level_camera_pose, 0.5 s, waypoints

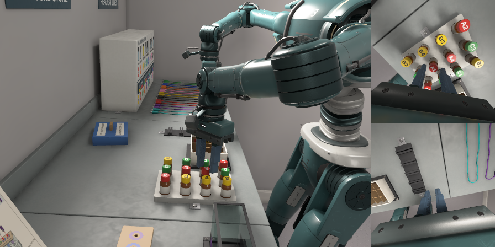R 92 288 1206, 1 100 0, 2 0 100, 13. L 71 358 745, 0 100 0, -69 0 72, 34. Base. Camera 426, 2 32 95, 100 -5 0
R523572552501600500502500600013 L518590436500600500431500572034 B500500500

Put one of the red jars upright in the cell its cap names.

L518591436500600500431500572000
